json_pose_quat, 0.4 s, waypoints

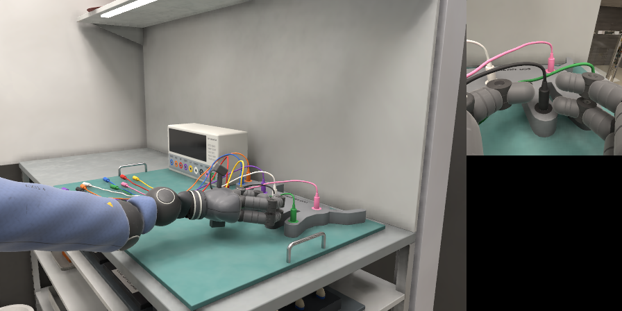R 885 204 960, 85 51 -11, 51 -86 -1, 20, tips 0 -22 158, 15 21 160, -15 21 160. Base. Camera 853 -629 1230, -7 98 -19, 100 7 0
{"arm": {"position": [0.885, 0.204, 0.960], "rotation": [0.182, -0.719, -0.194, -0.643], "gripper": 0.020, "thumb": [0.000, -0.022, 0.158], "index": [0.015, 0.021, 0.160], "middle": [-0.015, 0.021, 0.160]}, "base": [0.000, 0.000, 0.000]}

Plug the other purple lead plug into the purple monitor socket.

{"arm": {"position": [0.832, 0.174, 0.999], "rotation": [0.143, -0.629, -0.393, -0.655], "thumb": [0.000, -0.022, 0.159]}}
